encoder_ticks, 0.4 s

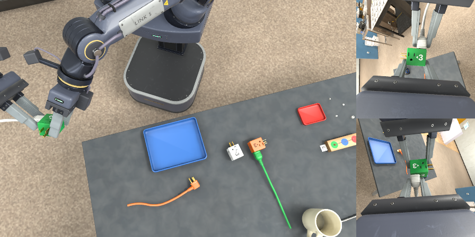R joints 4 50 33 42 3 64 -113, 692 -32 343, 32 78 -54, 71 18 68, 23. L joints -12 38 21 63 -44 46 -48, 686 29 350, 70 -24 -67, -71 -17 -68, 44. Torso joints 494. Camera 750 348 936, -27 -10 -96, -31 95 -1
2091,2621,2427,2530,2080,2771,757,23,1907,2480,2289,2763,1550,2568,1503,44,494

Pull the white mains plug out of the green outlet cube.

2065,2610,2412,2561,2064,2724,793,38,1918,2468,2284,2770,1546,2576,1493,35,494
